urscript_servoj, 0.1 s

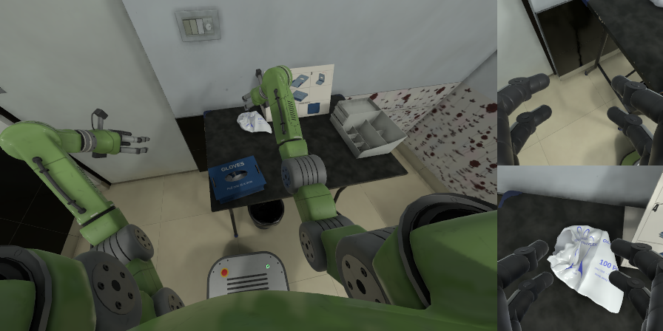R joints -4 23 58 34 34 -89 105, 768 -115 926, 64 18 -75, 27 -96 0, 60, tips 19 -38 147, 18 38 147, -18 39 146, -18 -38 147. L joints 35 -17 91 54 80 -124 88, 554 345 953, 62 -29 -73, -43 -90 0, 60, tips 18 38 146, 18 -38 147, -18 -38 147, -18 38 147. Torso joints 572. Base. Head -7 56. Camera 102 -8 1406, 55 -7 -83, -12 -99 0
servoj([-0.0707, 0.4059, 1.0173, 0.5988, 0.5980, -1.5596, 1.8413]) # right
rq_move(133) # right
set_thumb([0.019, -0.038, 0.147]) # right
set_index([0.018, 0.038, 0.147]) # right
set_middle([-0.018, 0.039, 0.146]) # right
set_ring([-0.018, -0.038, 0.147]) # right
servoj([0.6066, -0.3021, 1.5801, 0.9374, 1.3951, -2.1592, 1.5431]) # left
rq_move(134) # left
set_thumb([0.018, 0.038, 0.146]) # left
set_index([0.018, -0.038, 0.147]) # left
set_middle([-0.018, -0.038, 0.147]) # left
set_ring([-0.018, 0.038, 0.147]) # left
set_torso([0.572])
set_base([0.000, 0.000, 0.0000])
set_head([-0.1183, 0.9792])

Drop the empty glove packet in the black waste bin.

servoj([-0.0701, 0.4206, 1.0019, 0.5892, 0.5950, -1.5510, 1.8366]) # right
rq_move(132) # right
set_ring([-0.018, -0.037, 0.147]) # right
servoj([0.6010, -0.2894, 1.5707, 0.9291, 1.3871, -2.1530, 1.5405]) # left
set_middle([-0.018, -0.039, 0.147]) # left
set_head([-0.1156, 0.9795])
